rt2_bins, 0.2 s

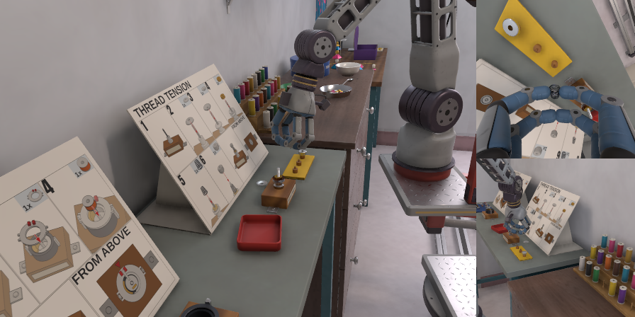R 726 221 86, 28 19 -94, -54 84 0, 11, tips 19 -14 130, 18 13 130, -18 6 128, -18 -6 127. Base. Camera 729 1150 484, 12 -90 -41, -99 -10 -7

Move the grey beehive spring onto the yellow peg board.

0 120 104 116 129 129 124 255 128 128 128 128 128 128 128 128 128 128 128 128 128 128 128
